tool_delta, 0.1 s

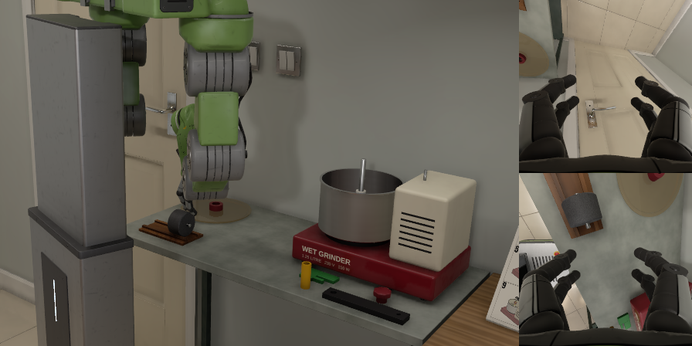R -128 647 1815, 13 94 32, 74 -31 60, 83, tips 18 -50 147, 18 50 147, -18 50 147, -18 -50 147. L -428 403 2101, -11 91 40, -90 -26 35, 85, tips 19 50 147, 18 -50 147, -18 -50 147, -18 50 147. Base. Camera 784, 1 30 95, 100 -3 0

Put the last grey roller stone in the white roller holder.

R548473512501497478501t500500500i500500500m500500500r500500500 L502520502498500500499t500500500i500500500m500500500r500500500 B500500500
